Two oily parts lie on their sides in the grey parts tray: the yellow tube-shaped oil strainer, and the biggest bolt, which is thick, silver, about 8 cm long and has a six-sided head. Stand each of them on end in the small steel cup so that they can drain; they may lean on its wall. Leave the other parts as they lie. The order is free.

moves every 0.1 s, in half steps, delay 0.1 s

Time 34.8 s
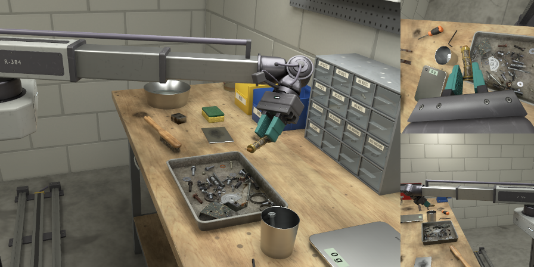C525 R537608479454569444434516574023e535574509

R505522456491528456500
R506526449490536448500
R507526447490540443500
R507524447492542442500
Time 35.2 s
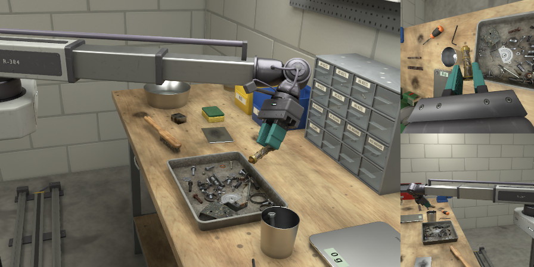C525 R538612472464577447454535582023e531574501

R507520447494544443500
R507518447495546445500
R507516447498548446500
R506514449501548447500
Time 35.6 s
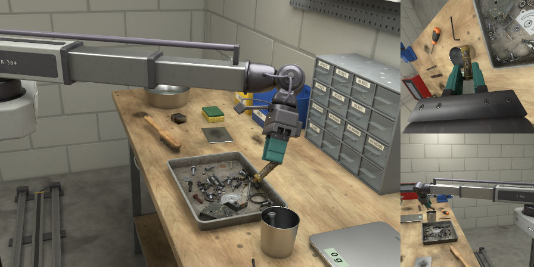C525 R539616461480585452498549587023e525574490

R506512449502548446500
R506508449503548448500
R507506451504550450500
R506502449506550449500
